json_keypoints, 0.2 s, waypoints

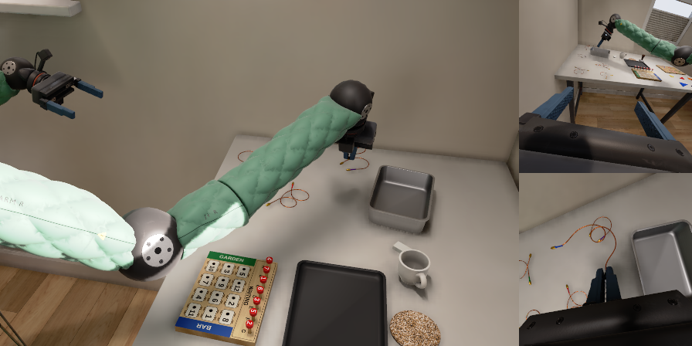R 1062 -160 119, 35 31 -88, 66 -75 0, 5. L 528 293 181, 65 -71 -27, -74 -67 -4, 110. Camera 413 -907 719, 39 73 -56, 88 -47 0
{"right": {"points": [1020.1, -197.8, 224.7, 1053.9, -151.2, 118.7, 1070.1, -169.7, 118.5]}, "left": {"points": [449.9, 378.1, 213.3, 480.3, 249.6, 178.6, 576.6, 336.9, 183.6]}}

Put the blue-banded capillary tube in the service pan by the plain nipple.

{"right": {"points": [1023.2, -220.6, 227.1, 1066.1, -182.9, 121.0, 1076.4, -200.0, 121.1]}, "left": {"points": [449.9, 377.8, 213.4, 480.4, 249.4, 178.6, 576.6, 336.7, 183.7]}}
